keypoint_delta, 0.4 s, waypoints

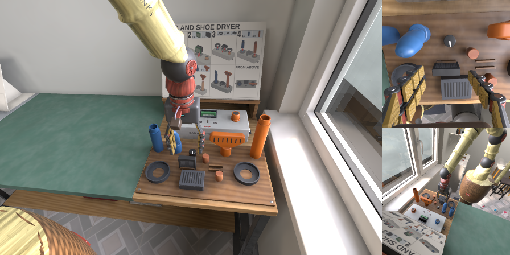R -38 438 405, 0 100 -1, 99 0 -12, 78. Base. Camera 517, -3 66 75, 100 5 0

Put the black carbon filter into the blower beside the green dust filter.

R501533500499499501499500501 B500500500
